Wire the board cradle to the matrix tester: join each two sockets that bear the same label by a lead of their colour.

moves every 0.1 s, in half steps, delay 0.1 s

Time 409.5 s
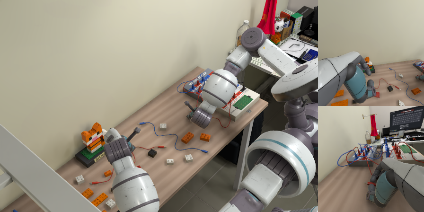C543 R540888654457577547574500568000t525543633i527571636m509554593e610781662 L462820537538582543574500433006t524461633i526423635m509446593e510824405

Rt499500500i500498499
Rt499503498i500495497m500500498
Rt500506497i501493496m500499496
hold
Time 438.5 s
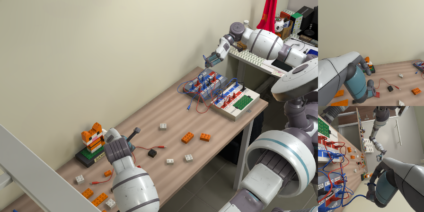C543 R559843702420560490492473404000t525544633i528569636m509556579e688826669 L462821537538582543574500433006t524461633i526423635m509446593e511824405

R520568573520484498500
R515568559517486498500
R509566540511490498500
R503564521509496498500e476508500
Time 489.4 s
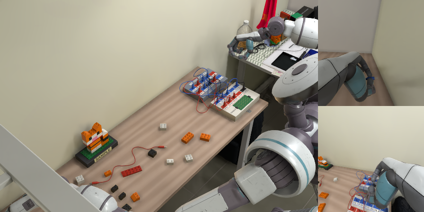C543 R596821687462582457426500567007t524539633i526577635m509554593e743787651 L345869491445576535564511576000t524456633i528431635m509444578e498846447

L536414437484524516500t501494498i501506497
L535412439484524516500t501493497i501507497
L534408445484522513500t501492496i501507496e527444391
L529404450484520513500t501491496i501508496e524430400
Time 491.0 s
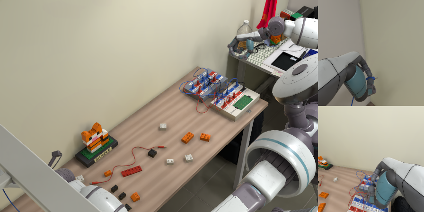C543 R596821687462582458426500567007t525539633i526577635m509554593e743787651 L359784468438570536578558524000t525456633i528431636m509444578e508796399

L514398508491514509500
L525406520491514509500
L542416534491516509500
L554428548490516510500
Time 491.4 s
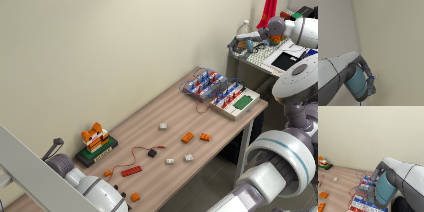C543 R596821687462582458426500567007t525539633i526577635m509554593e743787651 L364764472438568538576563511000t525456633i528431636m509444578e507795401

L563442556490514510500
L568456565491514509500
L572472572495514507500i501505497
L574482576494514506500t501494497i501506496
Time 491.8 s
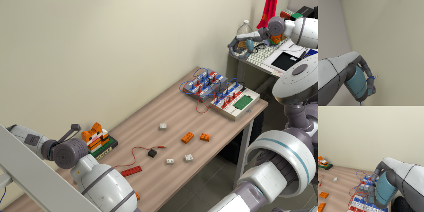C543 R596821687462582458426500567007t525539633i526577635m509554593e743787651 L378754486437566540572569500000t525456633i528431636m509444578e510788397

L576488579494514506500t501493497i501507496
L577492581494514506500t501492497i501508496e510476490
L577492581495514507500t501491496i502508495
L576494579494514506500t501490496i502509495
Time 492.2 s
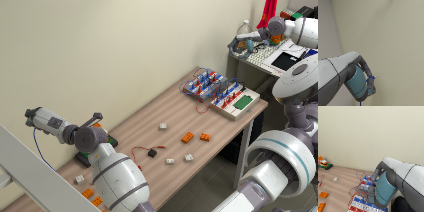C543 R596821687462582458426500567007t525539633i526577635m509554593e743787651 L394752503437565543568572490000t525456633i528431636m509444578e512783395

L577494576494512506500e481538515
L575500577494512506500e478542522
L577498576495514507500e475542530
L579502577494514506500e470552537
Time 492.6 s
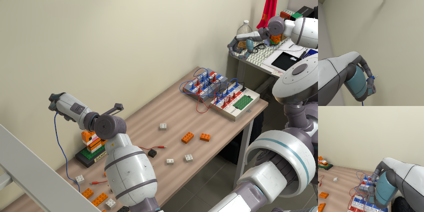C543 R596821687462582458426500567007t525539633i526577635m509554593e743787651 L410751519438564545563575481000t525456634i528431636m509444578e508792399

L581500576494512506500t501492496i501508495e469546540
L581500576494512506500
L582500574494512506500t501493497i501507496
L582500574493514504500t501494497i501506496
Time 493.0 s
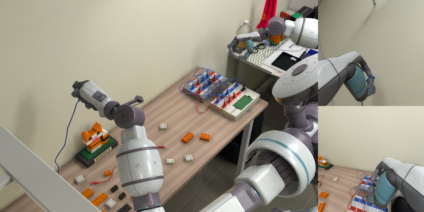C543 R596821687462582458426500567007t525539633i526577635m509554593e743787651 L427751535439563548558577473000t525456634i527431636m509444578e501801409

L584502573493514504500t501495498i501505497
L584502573494512506500t500496498
L583504571494512506500
L583502571493512504500e467516569
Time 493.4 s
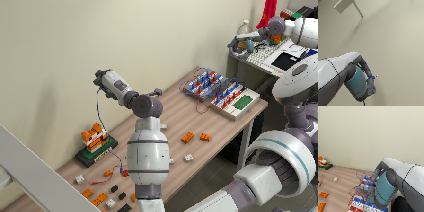C543 R596821687462582458426500567007t525539633i526577635m509554593e743787651 L445751550441563550552578464000t525456634i527431636m509444578e494808421

L580502570493512504500t500495497e468514566
L576502568493512504500t500494497i501506497e469512572
L577504569493512504500t500493497i501507496e469512576
L581502572493512504500i501506496e470506585
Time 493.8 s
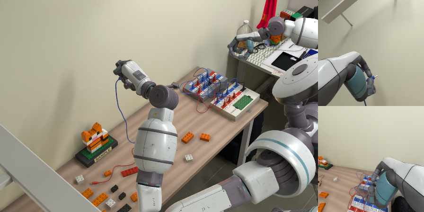C543 R596821687462582458426500567007t525539633i526577635m509554593e743787651 L462752565443564552546577456000t525456633i527431636m509444578e487810437

L582506574493510504500t501495498i501505497e471504589
L580506575494510506500t501494497i501506497e475500596
L579506577492512507500t501493497i501507496e478498597
L578510578491512505500t501492497i502508496e481494597
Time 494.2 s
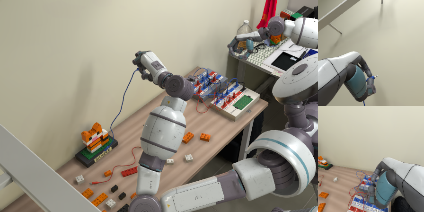C543 R596821687462582458426500567007t525539633i526577635m509554593e743787651 L479753581444564553539576449000t525456633i527431636m509444578e482810457

L575514577491512505500t501491496i502509495
L571522575491510505500i502508496
L567536571491510505500t501493497i501507496
L561548569491510505500t500494497i500506496
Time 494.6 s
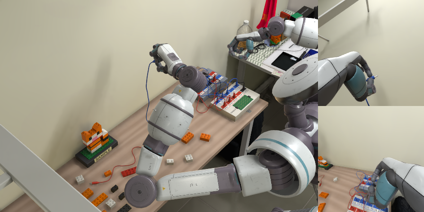C543 R596821687462582458426500567007t525539633i526577635m509554593e743787651 L494758597445565552533574441000t526456634i528431636m509444578e480811476

L553564567491512505500t501493497i501507496
L548574562490512506500t500494497i501506496e508528544
L546580559490510506500t500495498i501505497e510530538
L548578558490510508500e512532542
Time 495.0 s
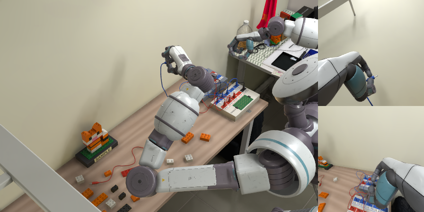C543 R596821687462582458426500567007t525539633i526577635m509554593e743787651 L505772610447567552525571434000t525456634i527431636m509444578e481816487

L548580558490508508500t501496498e514536545
L546582559488508507500e514534547
L549578560488508507500e516530550
L554576560488508507500t500495498e518530554
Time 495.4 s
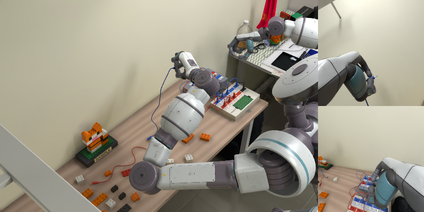C543 R596821687462582458426500567007t525539633i526577635m509554593e743787651 L516789623446568549517566427000t526456634i527431636m509444578e485824497

L556572560489508509500t500496498e521528559
L560570563489508509500e524524564
L563566564488508507500e526520568
L565564564486506508500e527514574
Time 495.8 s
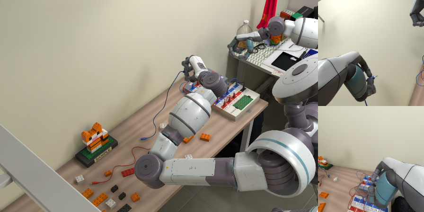C543 R596821687462582458426500567007t525539633i526577635m509554593e743787651 L528804635444569546509560421000t525456633i527431636m509444578e490829511

L567562563487506509500t500495498e531514577
L564558558487506509500e533512573
L543536536e522508545
R500498500
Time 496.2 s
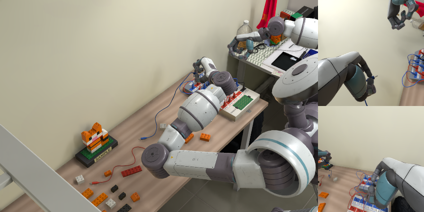C543 R596821687462582457426500567007t525539633i526577635m509554593e743787651 L540816647441569542503553416000t525456633i527431636m509444578e496831525

Lt500494498i501506497
Lt500496498i501504498
L498500501500500500500
L501500502
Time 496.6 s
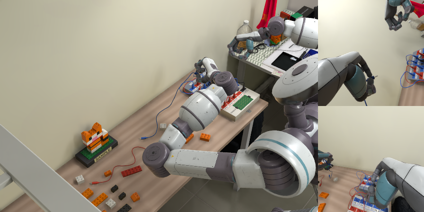C543 R596820687462582458426500567007t525539633i526577635m509554593e743787651 L540816646442569542503554416000t525456633i527431636m509444578e496831525

hold
L513510511497502502500
L540532535492502507500
L565552555487504509500e540506572
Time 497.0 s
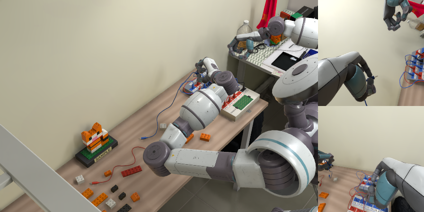C543 R596820686462582458426500567007t525539633i526577635m509554593e743787651 L544819649441569541501552414000t525456633i528431636m509444578e498832529

L575560566485504510500t501495498i501505497e549504580
L577558565485504510500e554502580
L578558562484502513500t501494498i501506497e559502582
L576556559484502513500t501493497i501507496e563498581
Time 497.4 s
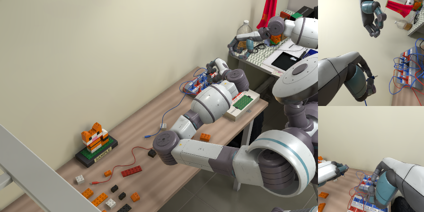C543 R596821687462582458426500567007t525539633i526577635m509554593e743787651 L559831663435568534495541409000t526456633i528431636m509444578e509832546

L573552558484500513500i501508496e566496578
L573552558483500514500t501492496e569490579
L580554561481498515500t501491496i502509495e568460586
L581554563481498515500e575454586
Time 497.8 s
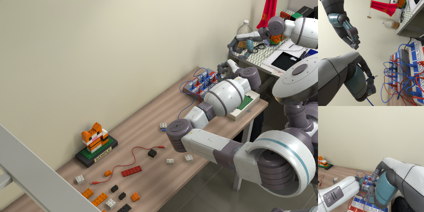C543 R596821687462582457426500567007t525539633i526577635m509554593e743787651 L575843675428564525492529404000t525456634i527431636m509444578e524829564

L581550563483498514500e589472579
L577556556482498512500e596500566
L568556552484498513500e596520550
L553560542487500509500
